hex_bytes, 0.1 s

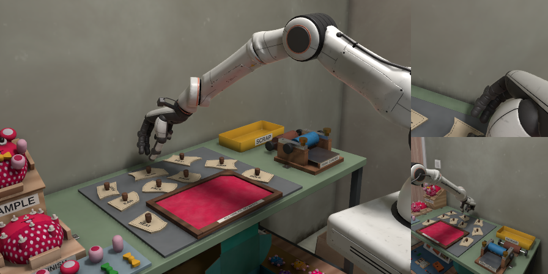R -210 524 1316, -34 93 -10, -57 -12 82, 31, tips 21 41 177, 33 92 178, 9 93 178, -14 57 94, -30 55 85. Camera 1416, -1 34 94, 100 4 0

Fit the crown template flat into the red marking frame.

7F9804822800800800CF87FE8347FF8007D98008007D9801800800800800800800
